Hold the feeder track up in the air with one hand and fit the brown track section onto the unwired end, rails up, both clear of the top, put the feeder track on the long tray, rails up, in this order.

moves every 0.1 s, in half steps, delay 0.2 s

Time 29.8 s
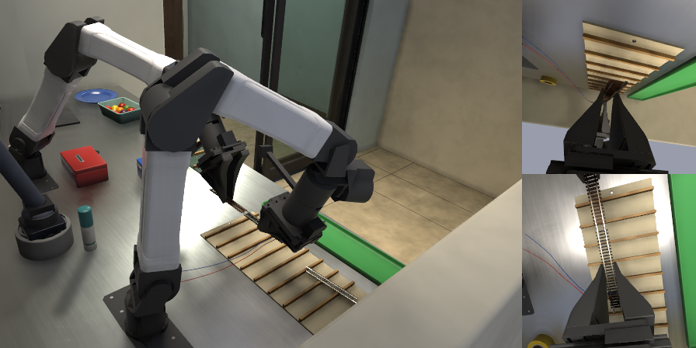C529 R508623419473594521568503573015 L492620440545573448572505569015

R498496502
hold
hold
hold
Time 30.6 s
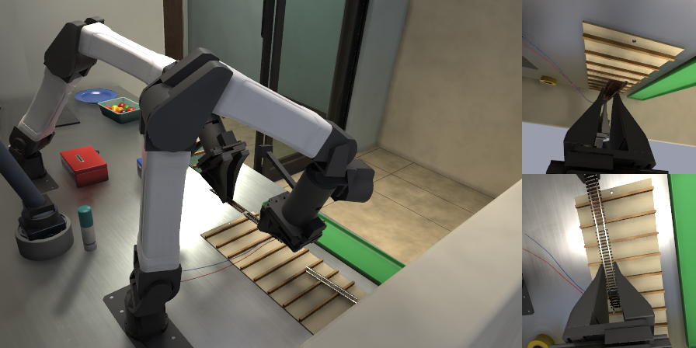C529 R508622419473594521568503573015 L492620440545573448572505569015

hold
hold
hold
hold
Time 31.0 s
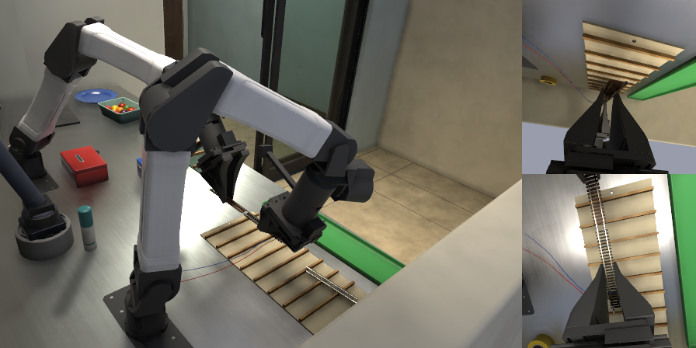C529 R508622419473594521568503573015 L492620440545573448572505569015

hold
hold
hold
hold
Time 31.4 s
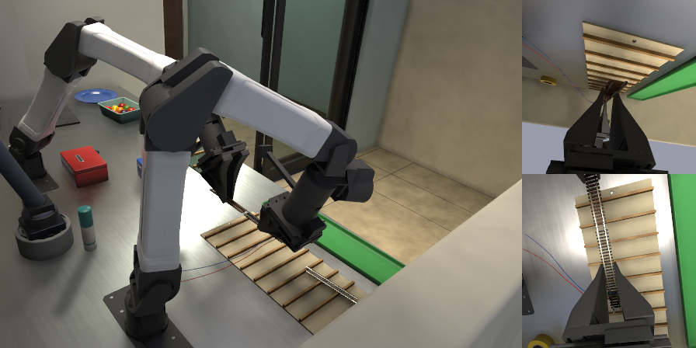C529 R508622419473594521568503573015 L492620440545573448572505569015

hold
hold
hold
R500500502
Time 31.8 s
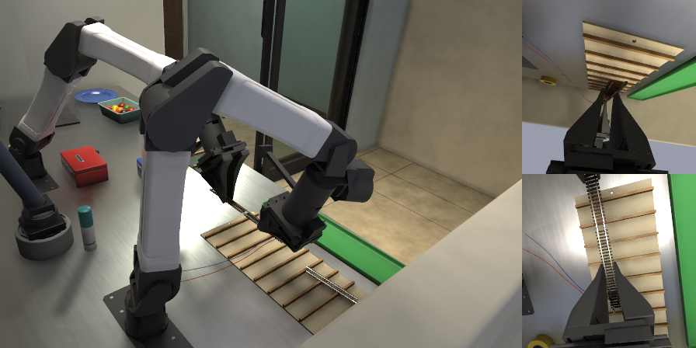C529 R508622419473594521568503573015 L492620440545573448572505569015

R500502502
hold
hold
hold
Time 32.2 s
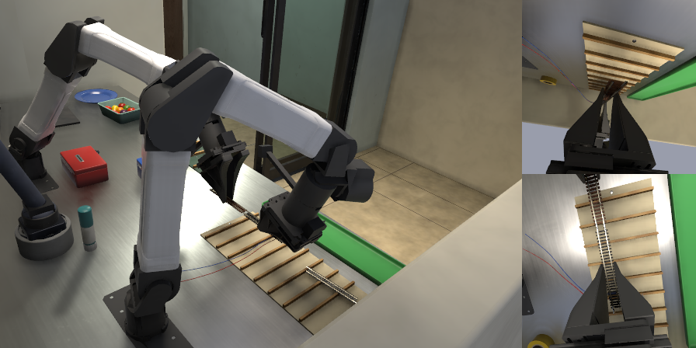C529 R508623419473594521568503573015 L492620440545573448572505569015

hold
hold
hold
hold
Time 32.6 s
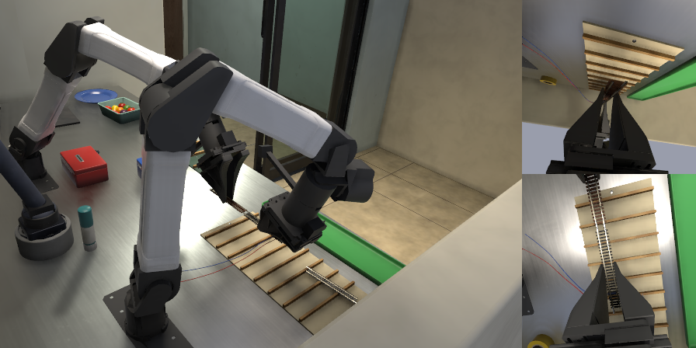C529 R508623419473594521568503573015 L492620440545573448572505569015

hold
hold
hold
hold
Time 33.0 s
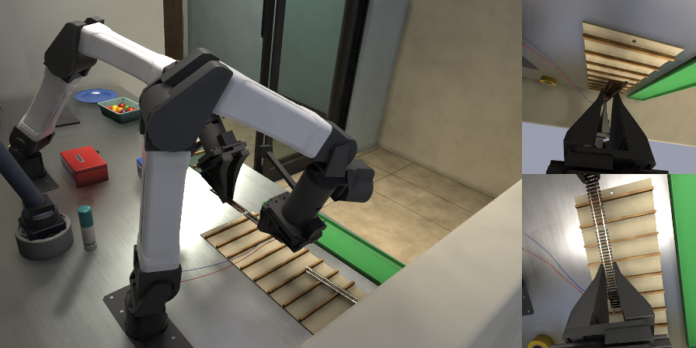C529 R508623419473594521568503573015 L492620440545573448572505569015

hold
hold
hold
hold
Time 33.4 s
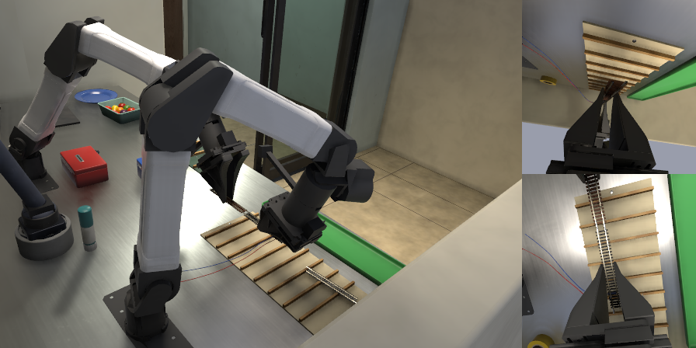C529 R508623419473594521568503573015 L492620440545573448572505569015

hold
hold
hold
hold
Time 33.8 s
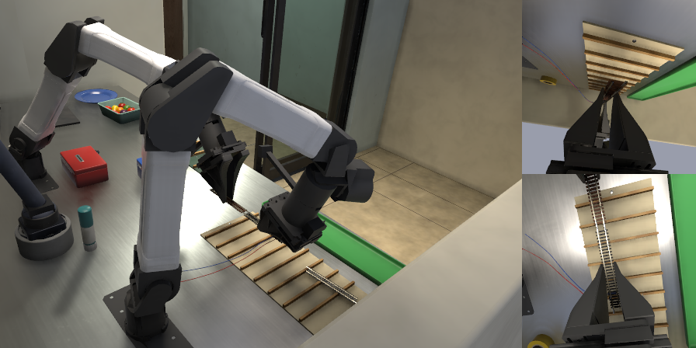C529 R508623419473594521568503573015 L492620440545573448572505569015

R498498502
hold
hold
hold
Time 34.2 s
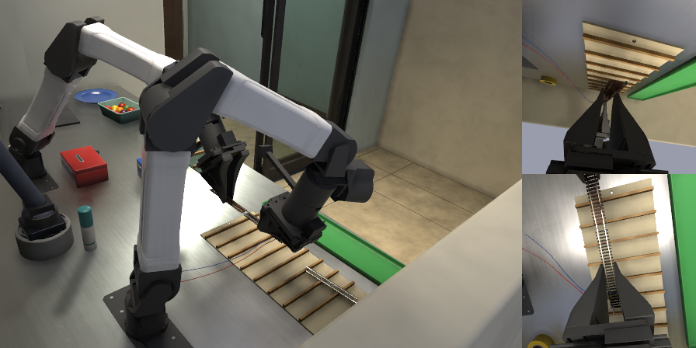C529 R508622419473594521568503573015 L492620440545573448572505569015

hold
hold
hold
L498500500
